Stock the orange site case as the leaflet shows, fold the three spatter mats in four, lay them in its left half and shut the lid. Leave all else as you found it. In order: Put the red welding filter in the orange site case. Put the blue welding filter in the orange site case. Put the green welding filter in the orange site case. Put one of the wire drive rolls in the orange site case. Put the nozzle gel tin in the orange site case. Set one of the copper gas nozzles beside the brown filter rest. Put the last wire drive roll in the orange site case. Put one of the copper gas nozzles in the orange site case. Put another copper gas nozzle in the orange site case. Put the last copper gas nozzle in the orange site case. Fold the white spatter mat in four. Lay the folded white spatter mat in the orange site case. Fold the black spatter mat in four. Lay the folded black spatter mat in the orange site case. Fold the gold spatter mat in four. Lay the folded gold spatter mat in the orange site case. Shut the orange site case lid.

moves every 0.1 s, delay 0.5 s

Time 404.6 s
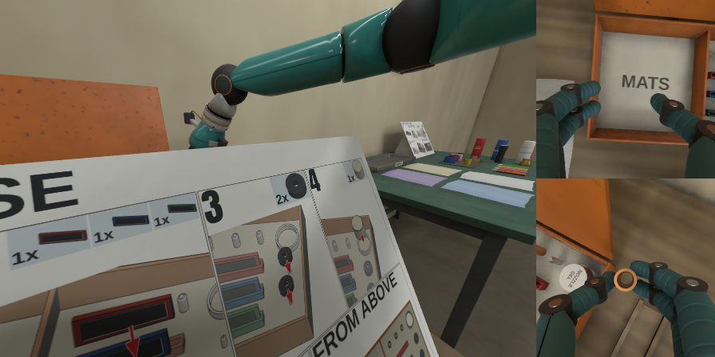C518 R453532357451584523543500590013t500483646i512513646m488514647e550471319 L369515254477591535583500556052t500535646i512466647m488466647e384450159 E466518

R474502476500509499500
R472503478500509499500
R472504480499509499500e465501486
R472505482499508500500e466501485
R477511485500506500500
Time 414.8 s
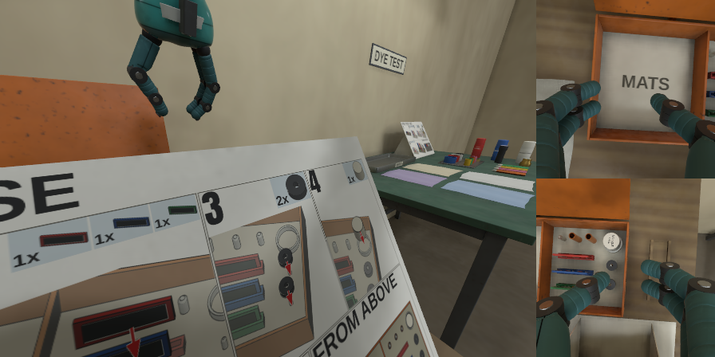C518 R466493327473591532577500564032t500475646i512524647m488524647e555444315 L369515254477591535583500556052t500535646i512466647m488466647e385450159 E466518

R542479507499502498500
R542480506498503498500e532493486
R538482506
R531485505499502499500
R523489504499502499500
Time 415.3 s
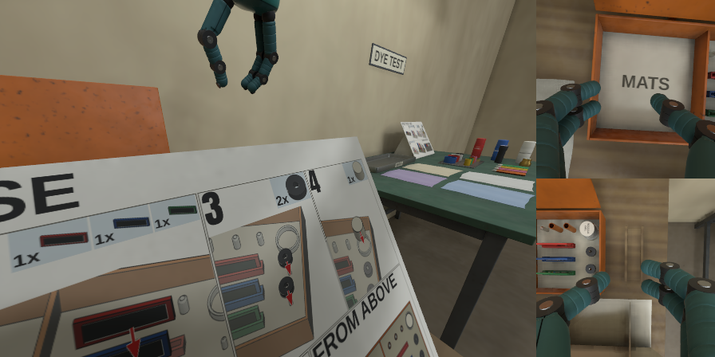C518 R490482330477593530580501560032t500475646i512524647m488524647e576441312 L369515254477591535583500556052t500535646i512466647m488466647e385450159 E466518

R516492503
R509496502
hold
hold
hold
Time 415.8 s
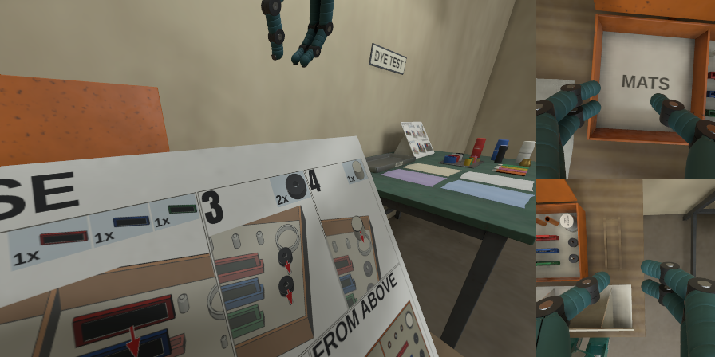C518 R511472333480594529582500557032t500475646i512524647m488524647e593438305 L369515254477591535583500556052t500535646i512466647m488466647e385450159 E466518

hold
B500503500
B500506501
B500509502
B501511502
B501514502
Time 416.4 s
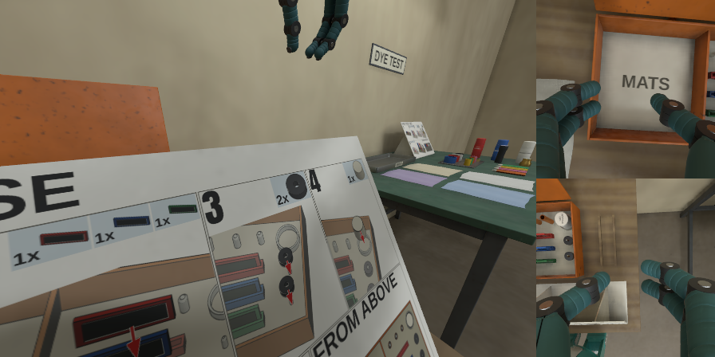C518 R516470334481594529583500556032t500475646i512524647m488524647e596438304 L369515254477591535583500556052t500535646i512466647m488466647e385450159 E466518

B501517503
B500520503
B501522504
B501525504
R500500500 B501527504
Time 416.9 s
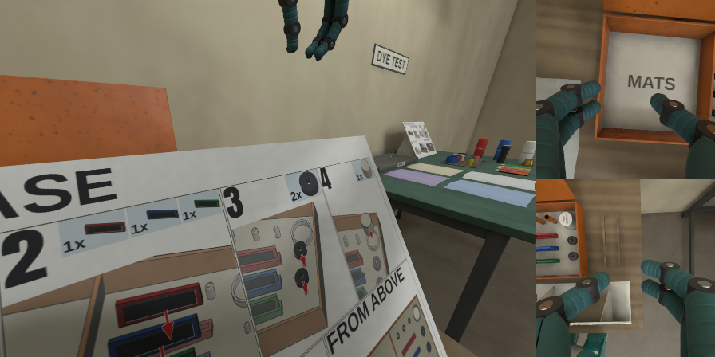C518 R516470334481594529583500556032t500475646i512524647m488524647e597438304 L369515254477591535583500556052t500535646i512466647m488466647e385450160 E466518

B501529505
B501530505
B501532505
B501534506
B501536506
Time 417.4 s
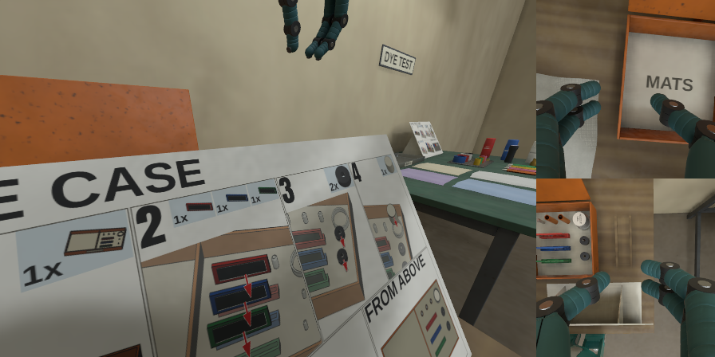C518 R516470334481594528583500556032t500475646i512524647m488524647e597438304 L369515254477591535583500556052t500535646i512466647m488466647e386450160 E466518

B501537506
B502538506
B502539507
B501539507
B501539507
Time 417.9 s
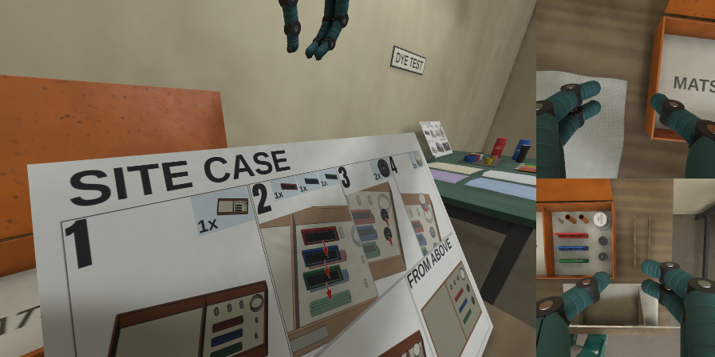C518 R516470334481594528583500556032t500475646i512524647m488524647e598438305 L369515254477591535583500556052t500535646i512466647m488466647e386450161 E466518

B501540506
B501540506
B501539506
B502539507
B502538507
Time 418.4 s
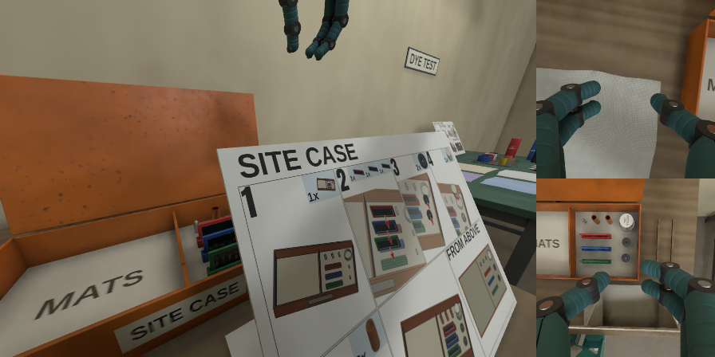C518 R516470334481594528583500556032t500475646i512524647m488524647e598438305 L369515254477591535583500556052t500535646i512466647m488466647e386450161 E466518

B501537506
B501536506
B501535506
B501534505
B501532505
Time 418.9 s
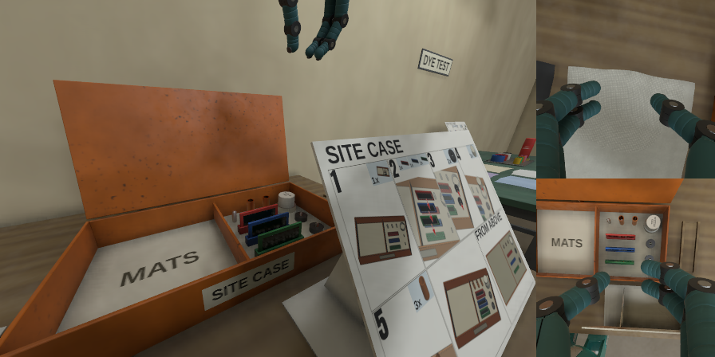C518 R516470334481594529583500556032t500475646i512524647m488524647e598438305 L369515254477591535583500556052t500535646i512466647m488466647e386450161 E466518

B501530505
B501527505
B501525504
B501523504
B501521503
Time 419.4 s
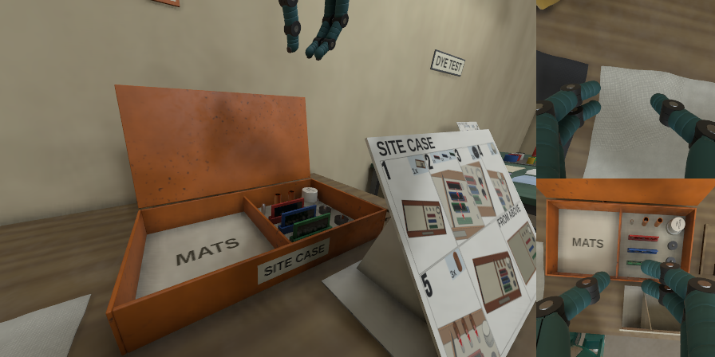C518 R516470334481594529583500556032t500475646i512524647m488524647e598438305 L369515254477591535583500556052t500535646i512466647m488466647e386450161 E466518

B501518503
B501515503
B500512502
B500510501
B500507501
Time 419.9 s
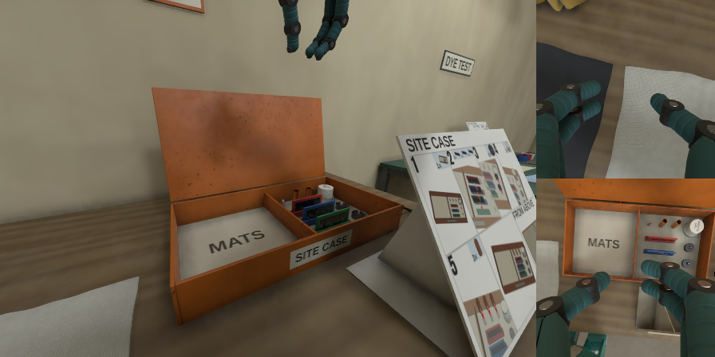C518 R516470334481594529583500556032t500475646i512524647m488524647e596438304 L369515254477591535583500556052t500535646i512466647m488466647e385450159 E466518

B500504501
hold
hold
hold
R498509502499500499500e496513509 L500509500499500499500e496514501
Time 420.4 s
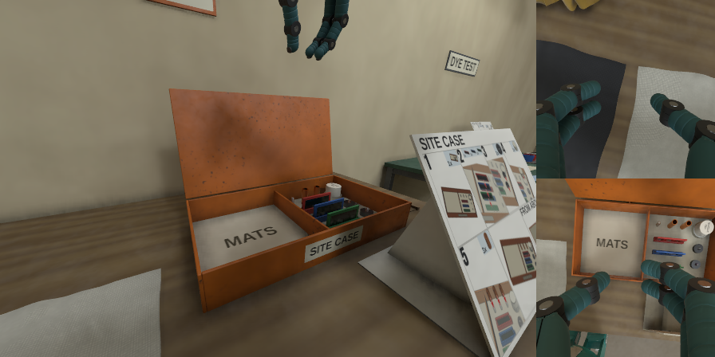C518 R516470334481594529583500556032t500475646i512524647m488524647e596438304 L369515254477591535583500556052t500535646i512466647m488466647e385450160 E466518

R497520503498500499500e492532519 L499522500498500499500e490532502
R497528503498500499500e491546524 L499530500498500499500e488542502
R500522501e493546522 L500521501e490540498
R503509497502500501500e495536516 L500506500502500502500e494531495
R504499495502500501500e495525511 L501498499502500502500e497522495
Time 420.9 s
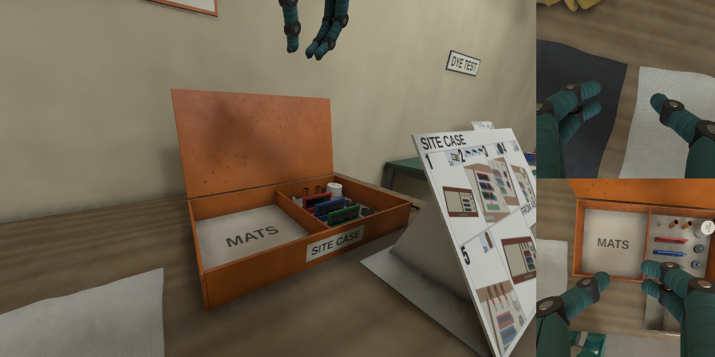C518 R516470334481594529583500556032t500475646i512524647m488524647e596438304 L369515254477591535583500556052t500535646i512466647m488466647e384450159 E466518

R503494496502500501500e496511507 L500493500502500501500e499512497
L500497501
hold
R499503501
hold
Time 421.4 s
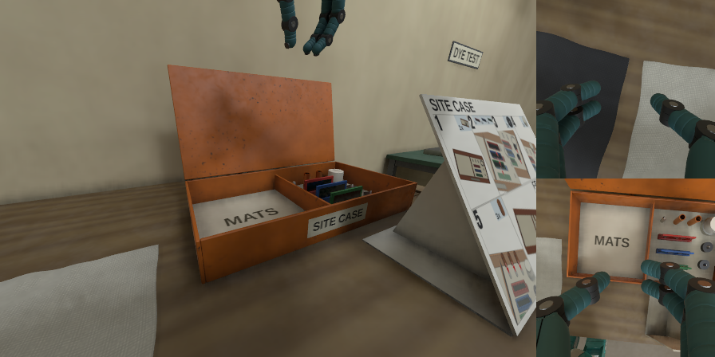C518 R515467335481594528583500556032t500475646i512524647m488524647e592445315 L369512255477591534583500556052t500535646i512466647m488466647e379455160 E466518

E508496
E532485
E560473
E580464
E578465
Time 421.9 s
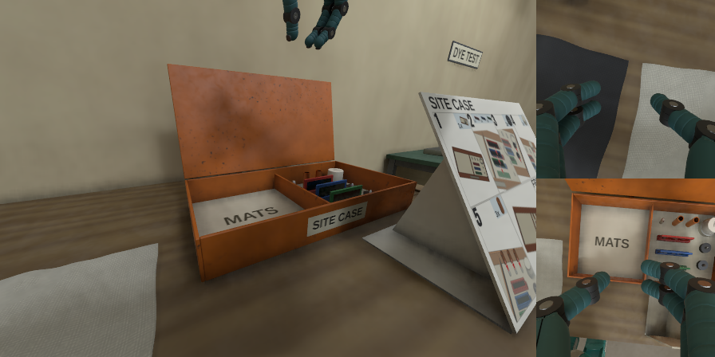C518 R515465335481594529583500556032t500475646i512524647m488524647e591448316 L369511255477591535583500556052t500535646i512466647m488466647e379458159 E466518

E555476
hold
hold
hold
hold
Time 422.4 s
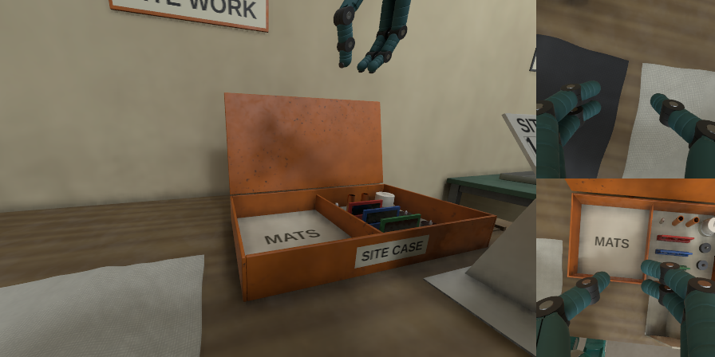C512 R542469327489594533594500534032t500475646i512524647m488524647e611451291 L381514286486591539594500534052t500535646i512466647m488466647e367461191 E480512

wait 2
L504499504499498498500
L509497509498496495500
L514495515496493491500
L517494518495491488500
L519493520495491487500
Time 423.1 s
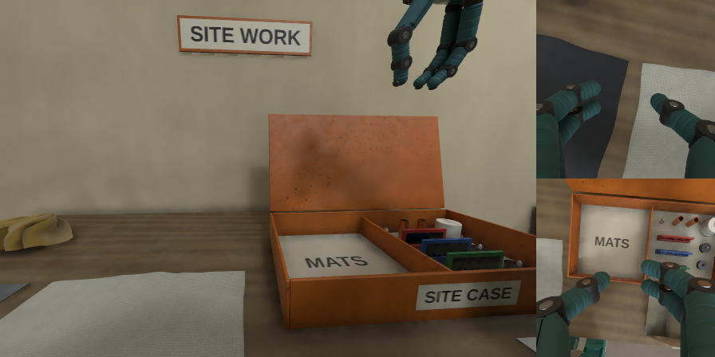C508 R557470320493594534598500520032t500475646i512524647m488524647e619452274 L391515302492591541598500520052t500535646i512466647m488466647e364463210 E488508

L519493520495491488500
L519493520495490488500
L519493520495490487500
L519493520495490487500
L518493521495490488500
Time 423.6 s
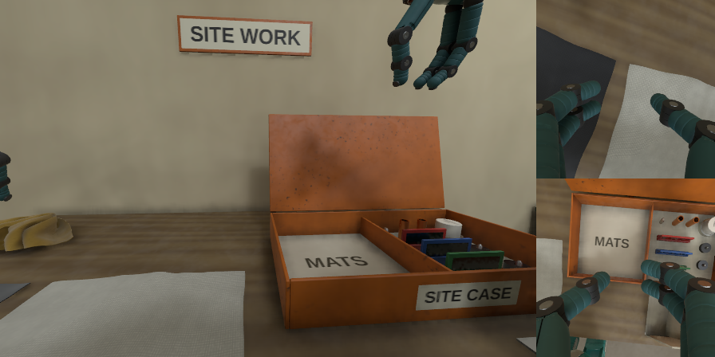C508 R557470320493594534598500520032t500475646i512524647m488524647e619452274 L397514308500593536595489530052t500535646i512466647m488466647e365467219 E488508

L518493520495490488500
L519493520496491488500
L519493520496491488500
L519493520495490487500
L519494520495490487500
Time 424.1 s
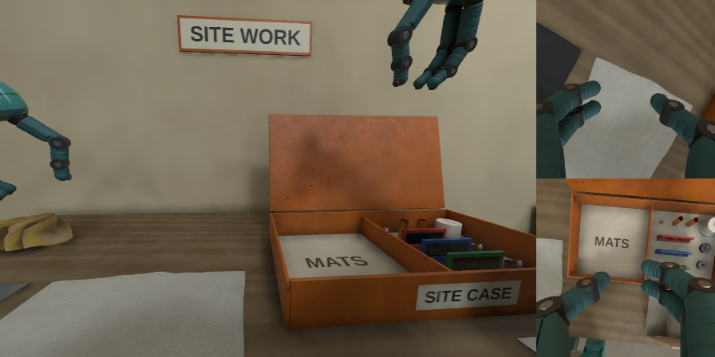C508 R557470320493594534598500520032t500475646i512524647m488524647e619452274 L408510319516595528583472548052t500535646i512466647m488466647e370472234 E488508

L519494520496490487500
L519493520496490488500
L518493520495491488500
L519493520495491487500
L519494519495490487500
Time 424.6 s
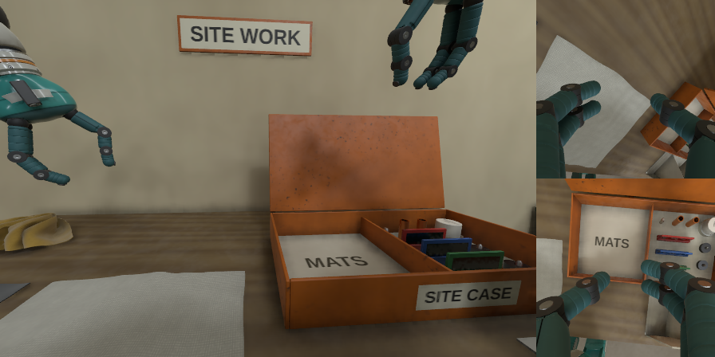C508 R557470320493594534598500520032t500475646i512524647m488524647e619452274 L418506329533591523564460565052t500535646i512466647m488466647e378474247 E488508

L519494519496490488500
L519494520496490488500
L519493520495490487500
L519493520495490487500
L519494519495491488500
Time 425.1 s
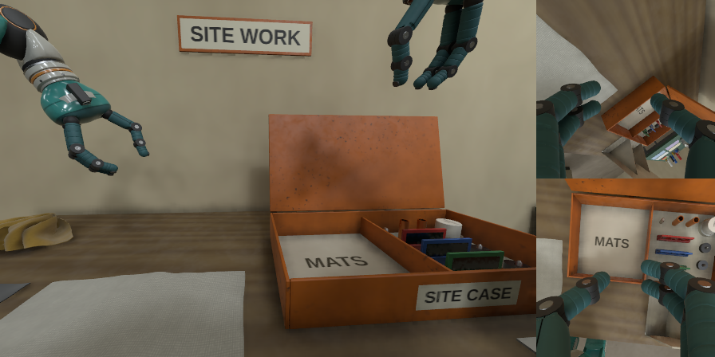C508 R557470320493594534598500520032t500475646i512524647m488524647e619452274 L429502340550584522541454579052t500535646i512466647m488466647e386476257 E488508

L518494519495491488500t500499500m500501500
L518493520496490487500
L519494519496490487500
L519494519495490488500
L520494519495490488500
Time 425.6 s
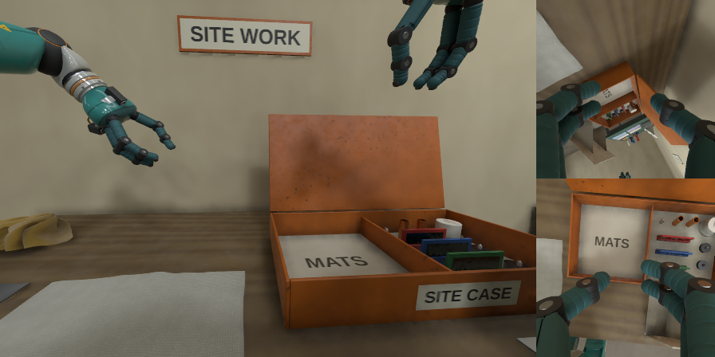C508 R557470320493594534598500520032t500475646i512524647m488524647e619452274 L440498351564572525514456589052t500535646i512466647m488466647e395477264 E488508

L521495519495490487500
L521496518495490487500
L522497517496490488500
L523499516496490488500
L524500516495490487500
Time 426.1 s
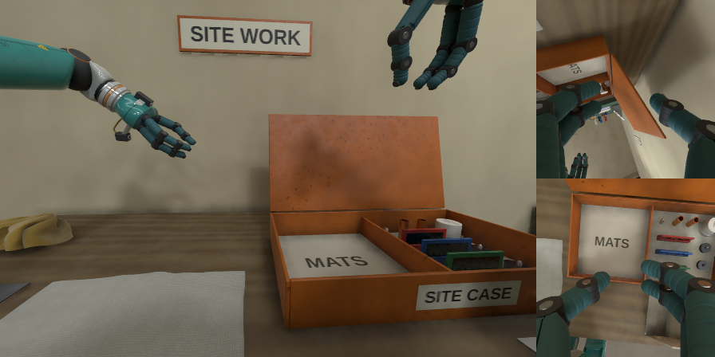C508 R557470320493594534598500520032t500475646i512524647m488524647e619452274 L451494361574559532489464593051t500534646i512466647m488467647e404478270 E488508

L525501515495490487500
L525501515495490487500
L525501515495490488500
L525501515495490488500
L526501514495491488500
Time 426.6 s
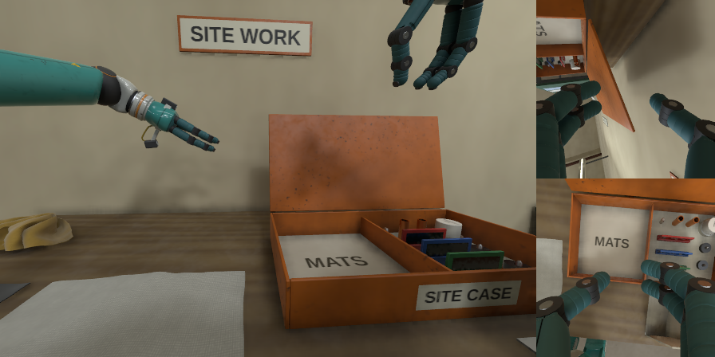C508 R557470320493594534598500520032t500475646i512524647m488524647e619452274 L463492371580544541465478591051t500534646i512466647m488467647e411481273 E488508

L522501512496492489500
L518500511497493490500
L514501508497494493500
L511501506498496495500
hold
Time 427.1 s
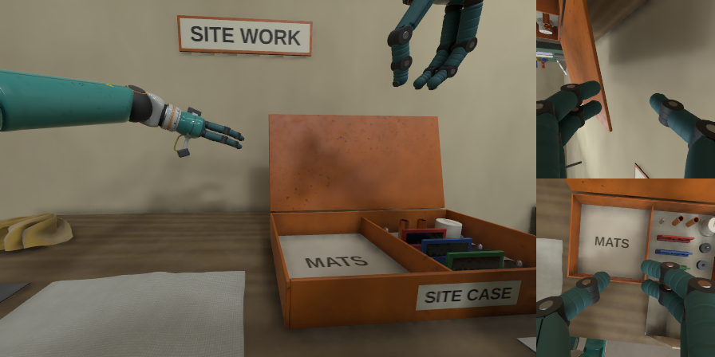C508 R557470320493594534598500520032t500475646i512524647m488524647e619452274 L476492378580531551447496585051t500534646i512466647m488467647e418486275 E488508

L501500501500499499500
L500500500
hold
hold
L502500499
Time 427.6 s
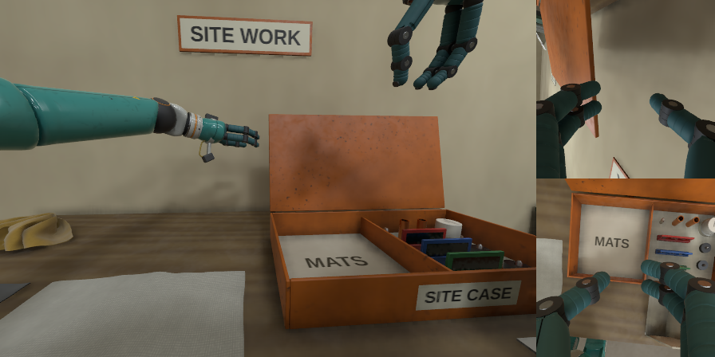C508 R557470320493594534598500520032t500475646i512524647m488524647e619452274 L486492384577521560437512577051t500534646i512466647m488467647e425489277 E488508

L504500498
L505500497501500500500
L506500497
L506500498501500500500
L505499498
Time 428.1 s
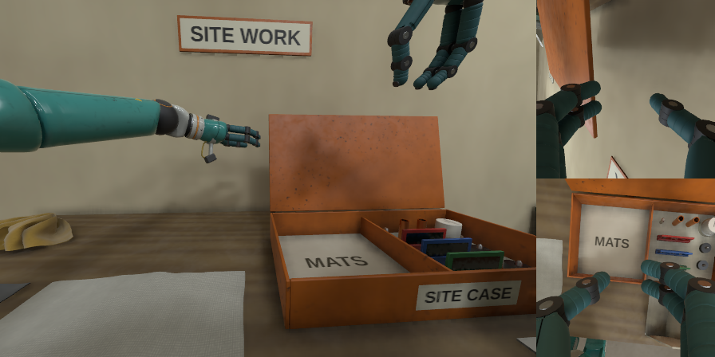C508 R557470320493594534598500520032t500475646i512524647m488524647e619452274 L487492385577520561436513576051t500534646i512466647m488467647e425489277 E488508

L505500497
L505500498501500500500
L505500498
L506499498
L505499498501500501500i500501500
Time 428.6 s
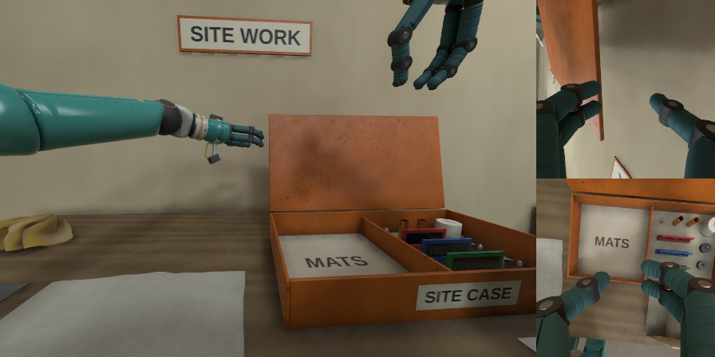C508 R557470320493594534598500520032t500475646i512524647m488524647e619452274 L490492383577519561436512576051t500534646i512466647m488467647e424491276 E488508

L505500498
L505501499
L506500500
L506499501
L506500500
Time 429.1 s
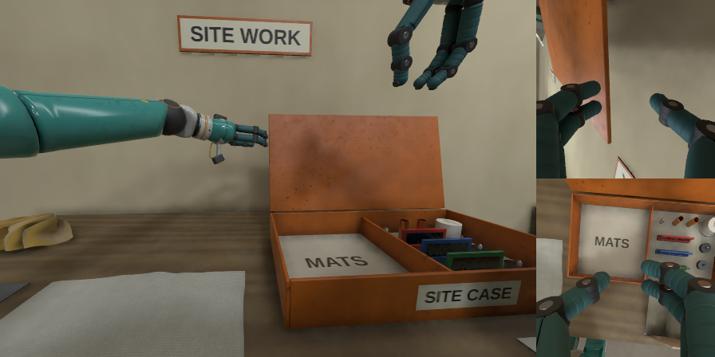C508 R557470320493594534598500520032t500475646i512524647m488524647e619452274 L493492382577519561436511576051t500534646i512466647m488467647e424492276 E488508

L506500500
L506500500
L506500500t500499500i500501500m500501500
L505500500
L505499500
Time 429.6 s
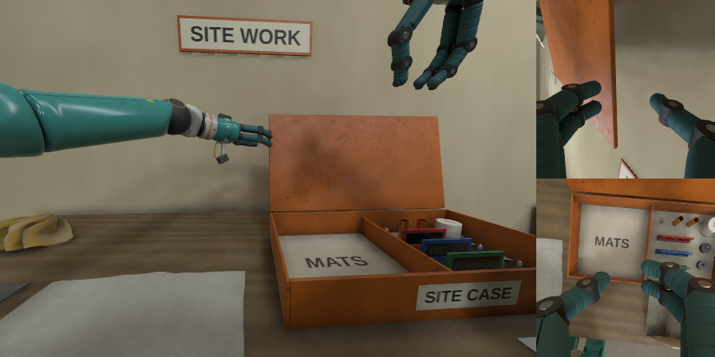C508 R557470320493594534598500520032t500475646i512524647m488524647e619452274 L495492382577519561436510576050t500534646i512467647m488467647e425491276 E488508

L506500501
L506500501
L506500500
L506500500
L506500500
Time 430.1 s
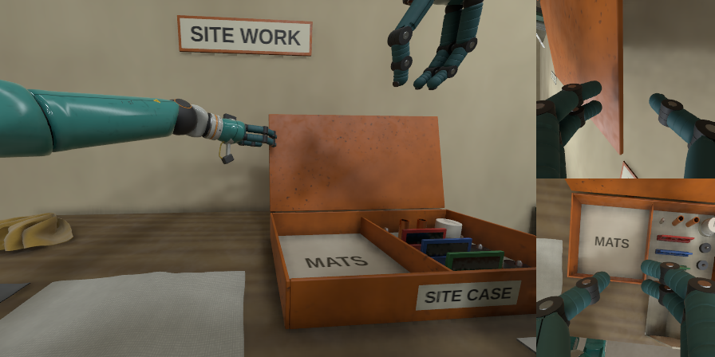C508 R557470320493594534598500520032t500475646i512524647m488524647e619452274 L499492382577519561436510577049t500534646i512468647m488467647e427491276 E488508

L505501501
L505501501
L506500500
L506499500
L506499500
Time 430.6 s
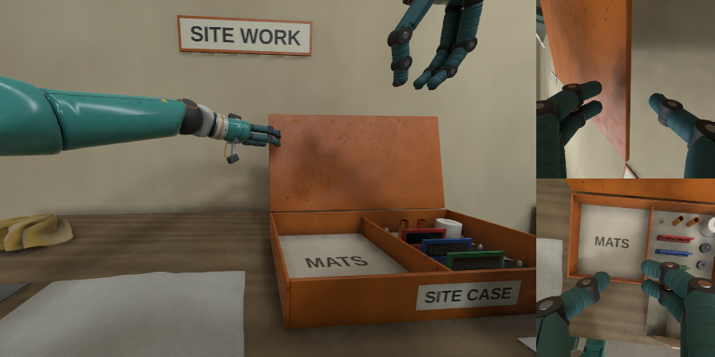C508 R557470320493594534598500520032t500475646i512524647m488524647e619452274 L502492382577519561436510577049t500533646i512468647m488467647e429491277 E488508

L506500501
L506500501
L504500501
L502500500
hold
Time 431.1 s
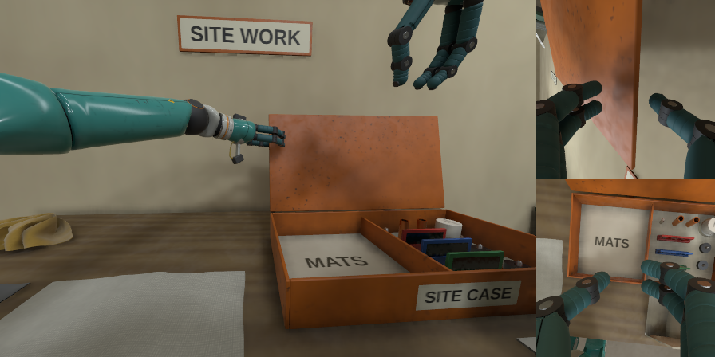C508 R557470320493594534598500520032t500475646i512524647m488524647e619452274 L505492382577519561436510576049t500533646i512468647m488467647e431490278 E488508

hold
Lt500497500i500502500m500502500
L500500499501500500500t500494500i500505500m500505500
L500499497502501501500i500507500m500507500
L500499495503502501500t500494500
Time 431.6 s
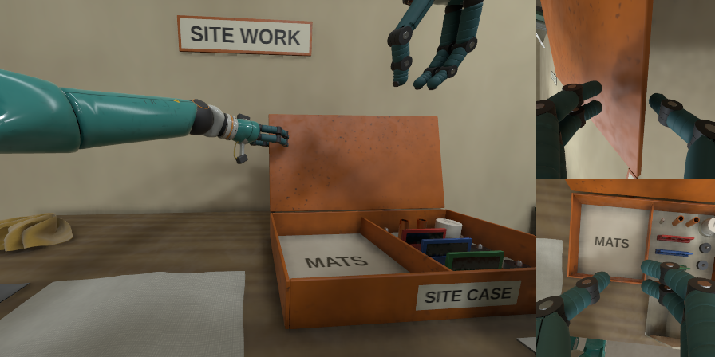C508 R557470320493594534598500520032t500475646i512524647m488524647e619452274 L507492382577519561436510577049t500533646i512468647m488467647e433490278 E488508

L500499494503502501500t500494500i500506500m500505500
L500499494503501501500t500495500i500505500m500505500
L501498494503501502500t500496498i500502499m500502499
L501499493503502502500t500492497i500504498m500504498
L501499493503502501500t500487495i500507497m500508497
L501499493503502501500t500486495i500509497m500509497
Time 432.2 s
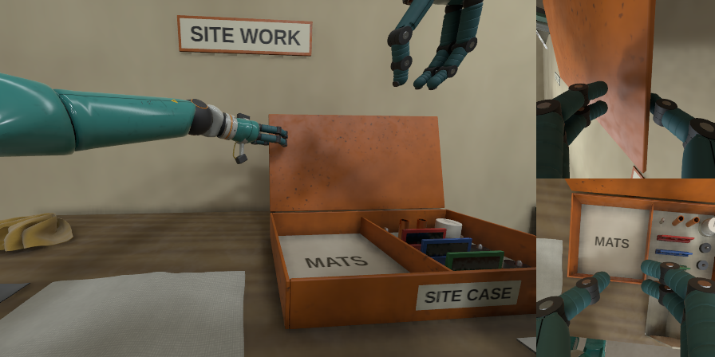C508 R557470320493594534598500520032t500475646i512524647m488524647e619452274 L507491381578517561438507578036t500527646i512474647m488474647e432491278 E488508

L501499494503501502500t500488496i500508498m500508498
L501499494503501502500t500491498i500506499m500506499
L501499494503501501500t500508504i500495503m500495503
L501499494503502501500t500509505i500494504m500494504
L501499494503502502500t500510504i500493503m500494503
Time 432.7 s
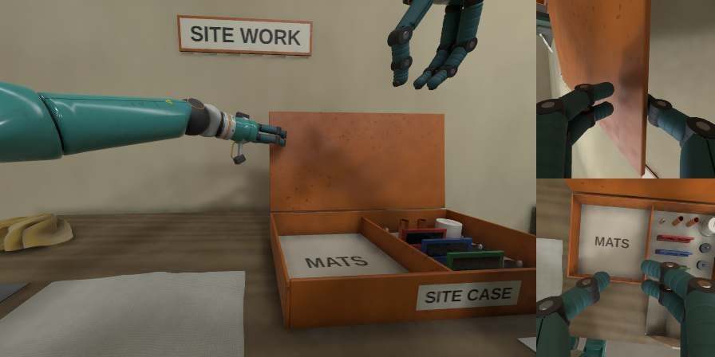C508 R557470320493594534598500520032t500475646i512524647m488524647e619452274 L507491378579516559440501580019t500518643i512482644m488482644e428493276 E488508

L500499494503501502500t500506502i500498501m500498501
L500500494503501502500
L501500494503501502500
L501500494503501501500t500498499
L500499494503502501500t500497499
